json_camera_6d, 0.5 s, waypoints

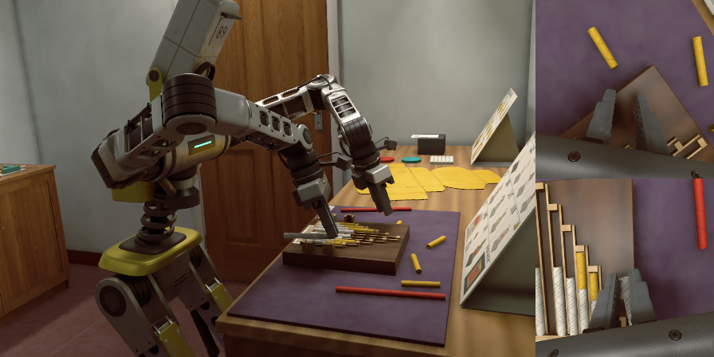R 137 111 1080, 39 91 14, -20 23 -95, 11. L 286 73 1251, 38 87 31, 32 19 -93, 21. Base. Camera 457, -6 -97 -23
{"right": {"position": [0.137, 0.111, 1.080], "rotation": [0.897, -0.345, -0.276, -0.202, 0.235, -0.951], "gripper": 0.011}, "left": {"position": [0.286, 0.073, 1.251], "rotation": [0.868, -0.455, 0.200, 0.315, 0.194, -0.929], "gripper": 0.021}, "base": [0.000, 0.000, 0.000]}

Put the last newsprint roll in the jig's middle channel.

{"right": {"position": [0.191, 0.096, 1.151], "rotation": [0.852, -0.313, -0.419, -0.358, 0.235, -0.904], "gripper": 0.009}, "left": {"position": [0.320, 0.071, 1.295], "rotation": [0.536, -0.538, 0.651, 0.803, 0.086, -0.590], "gripper": 0.021}, "base": [0.000, 0.000, 0.000]}
